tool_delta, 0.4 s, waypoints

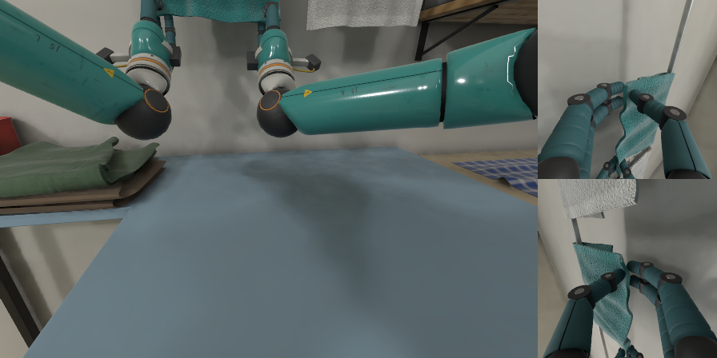R -2 -96 565, -8 -65 76, -8 76 64, 2, tips 0 -12 146, 12 7 147, -12 7 147. L -195 -100 526, -10 -64 77, 8 -77 -63, 6, tips 0 11 146, 12 -12 147, -12 -12 147. Base. Head -8 23. Camera 980, 0 39 92, 100 0 0

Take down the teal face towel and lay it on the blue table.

R500500500500500500498t500508499i500492498m500492498 L500500500500500500494t500492500i500508500m500508500 B500500500
